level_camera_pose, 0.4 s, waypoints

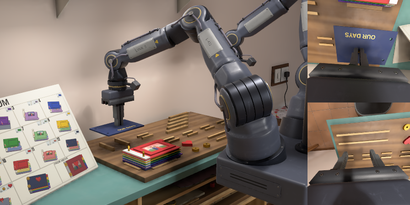R 299 360 1554, 0 100 -1, -72 0 -70, 63. L -131 411 1400, -1 100 0, -72 -1 -69, 5. Base. Camera 519, 0 24 97, 100 2 0
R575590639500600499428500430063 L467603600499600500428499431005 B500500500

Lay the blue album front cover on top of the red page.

R575590638 L490602578500600499428499431000
